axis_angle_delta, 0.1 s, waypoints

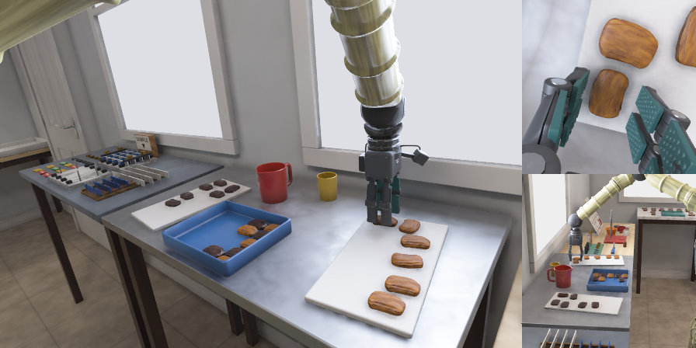R 847 -422 44, 1 0 -100, -99 -11 -1, 50. Base. Camera 193 -710 391, 67 68 -32, 68 -73 -12

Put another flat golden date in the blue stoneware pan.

position: 0.1 0.0 -1.2; rotation: 0.05 -0.05 1.00 0.8
base: 0.0 0.0 0.0
